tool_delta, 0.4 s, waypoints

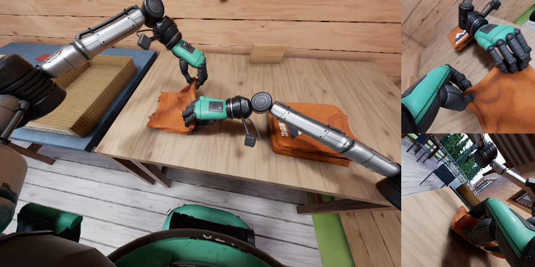R -44 367 279, -53 82 21, -84 -53 -5, 3, tips 17 42 122, 22 60 125, 4 60 125, -13 56 122, -28 57 109. L -35 310 417, 0 100 1, -97 0 25, 3, tips 15 -39 124, 21 -57 126, 4 -57 125, -13 -51 122, -28 -52 109. Base. Head 11 46. Camera 1218, -3 84 54, 100 4 0

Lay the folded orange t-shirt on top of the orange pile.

R501514497513503505497t502522489i498482493m500491497r500499499l500500500 L500500496498500500497t504470486i499517492m501508496r500501499l500500500 B500500500
